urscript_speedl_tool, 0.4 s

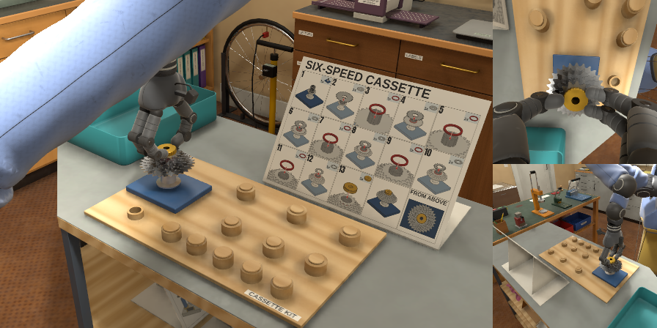R -164 577 1085, 0 100 -1, -61 -1 -79, 32, tips 0 -28 158, 15 26 161, -15 26 160. Base. Camera 691, 0 49 87, 100 -1 0

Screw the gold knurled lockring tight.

speedl(in_tool([0.002, 0.000, 0.000, 0.00, 0.00, 1.84]), a=5)
rq_move(226)
set_thumb([0.000, 0.000, 0.000])
set_index([0.000, 0.000, 0.000])
set_middle([0.000, 0.000, 0.000])
set_base([0.000, 0.000, 0.000])
